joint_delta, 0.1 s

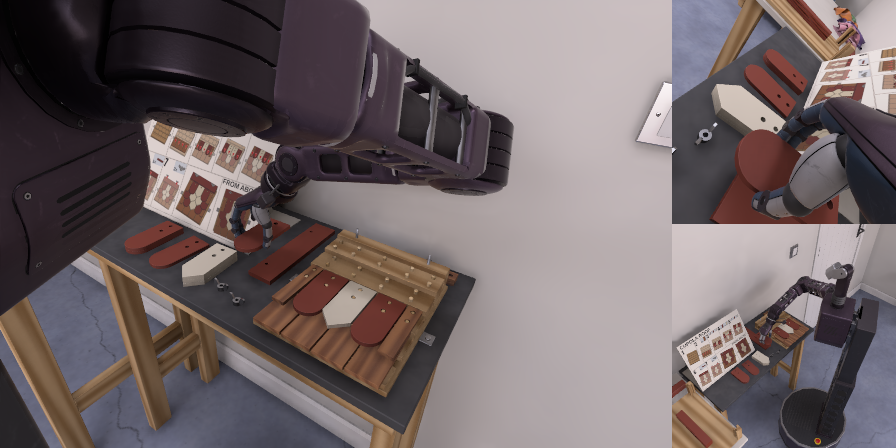R joints 61 45 -92 110 63 -39 0, 419 -44 91, -1 1 -100, 38 93 0, 50, tips 13 7 104, 20 70 105, 6 71 105, -9 36 47, -18 35 43. Torso joints 767. Base. Camera -153 -272 475, 86 11 -50, 16 -98 6

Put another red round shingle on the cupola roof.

R501588488515579535394485t501513499i499493500m500493499r500500500l500500500 B500500500
